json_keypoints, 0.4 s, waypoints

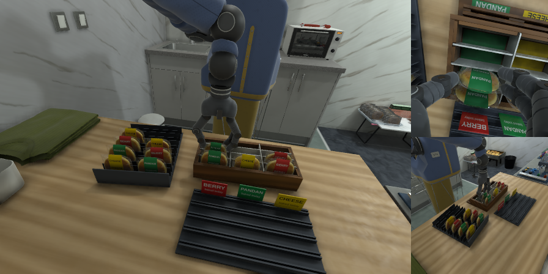R 643 45 107, 1 1 -100, -30 96 1, 65, tips 0 -45 176, 15 39 177, -15 46 178. Base. Camera 1167 160 503, -79 -23 -57, -31 95 5
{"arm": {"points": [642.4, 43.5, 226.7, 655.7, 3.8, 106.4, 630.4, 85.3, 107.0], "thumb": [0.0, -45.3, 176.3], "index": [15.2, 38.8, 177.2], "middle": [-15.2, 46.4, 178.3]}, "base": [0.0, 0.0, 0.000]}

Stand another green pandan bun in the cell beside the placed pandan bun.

{"arm": {"points": [642.0, 43.0, 220.4, 654.4, 10.6, 100.2, 633.5, 78.1, 100.6], "thumb": [0.0, -42.7, 176.3], "index": [15.2, 38.9, 177.1], "middle": [-15.2, 42.1, 177.8]}}
